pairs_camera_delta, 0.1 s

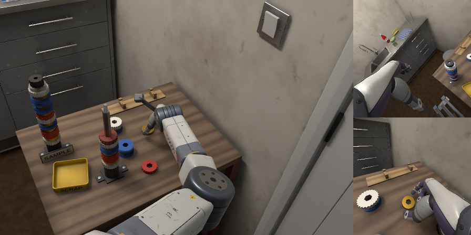R -92 28 1123, -49 52 70, 34 -62 70, 33, tips 16 14 125, 15 80 125, 6 44 67, -10 43 59, -22 41 54. L -486 -141 699, -7 73 68, 25 68 -69, 96, tips 15 12 123, 21 -106 124, 4 -106 125, -13 -107 122, -28 -104 102. Base. Camera 828, 7 -73 -68

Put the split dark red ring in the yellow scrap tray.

R: position x=-2 y=-6 z=-39 rotation rx=+0.6 ry=-4.3 rz=-3.4 grip=+9 thumb thumb_x=-1 thumb_y=-6 thumb_z=+0 index index_x=+0 index_y=+6 index_z=+0 middle middle_x=+0 middle_y=+0 middle_z=+6 ring ring_x=+0 ring_y=-1 ring_z=+4 little little_x=+1 little_y=-2 little_z=+5 | L: position x=+0 y=+0 z=-1 | base forward=+0 left=+0 turn_left=+0.0
